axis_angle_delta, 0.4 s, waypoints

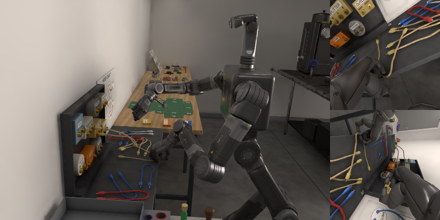R 524 -173 985, 71 12 -69, -17 99 0, 5, tips 18 32 105, 18 61 106, 6 43 73, -10 40 65, -21 39 58. L 368 -31 815, 1 -8 -100, -99 -11 0, 6, tips 18 -32 106, 19 -62 107, 6 -43 72, -10 -41 63, -21 -39 57. Base. Camera 326 1339 1513, 2 -96 -29, -100 -3 4

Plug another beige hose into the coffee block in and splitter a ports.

right position: 0.0 0.0 0.0; rotation: -0.98 0.15 -0.15 0.1; gripper: 1.0; thumb: 0.0 -0.3 0.2; index: -0.1 0.3 0.2; middle: 0.0 0.0 0.2; ring: 0.0 0.0 0.1; little: 0.0 -0.1 0.1
left position: 0.0 0.0 0.2; rotation: -0.84 -0.54 -0.03 0.1; gripper: 1.1; thumb: 0.0 0.3 0.0; index: -0.2 -0.4 0.0; middle: 0.0 0.0 0.2; ring: 0.0 0.0 0.2; little: 0.0 0.0 0.3
